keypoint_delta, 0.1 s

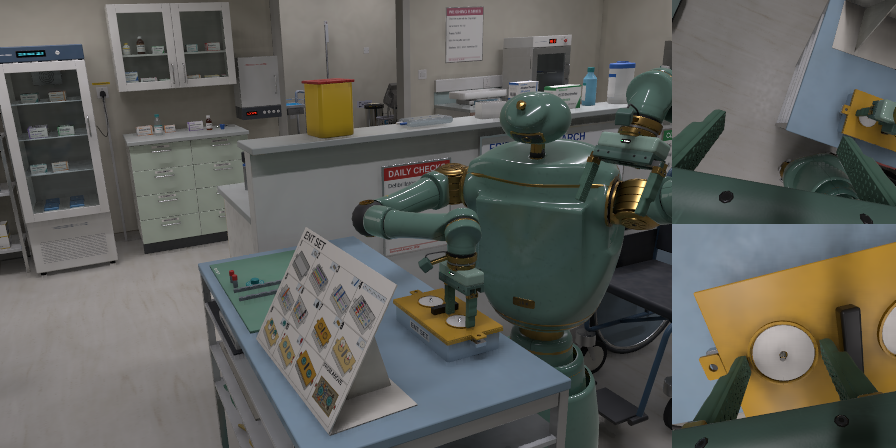R 256 603 1219, -1 100 0, -39 0 92, 69. L 481 290 1015, -39 89 -22, -50 -1 87, 110. Base. Camera 679, -1 29 96, 100 5 0

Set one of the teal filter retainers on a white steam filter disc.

R500488500 L500500500 B500500500
